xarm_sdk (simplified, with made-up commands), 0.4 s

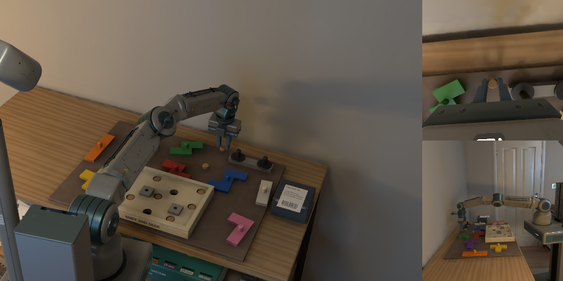R 764 -222 45, 10 -1 -100, -15 -99 -1, 22. Base. Camera -980 -472 1363, 79 14 -59, 21 -98 6
arm.set_servo_cartesian([763.8, -222.5, 44.8, -179.6, -5.5, -8.7])
arm.set_gripper_position(172)
base.move(0.0, 0.0, 0.0)

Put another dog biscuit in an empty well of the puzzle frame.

arm.set_servo_cartesian([701.8, -198.4, 85.6, -179.7, -5.4, -8.7])
arm.set_gripper_position(142)
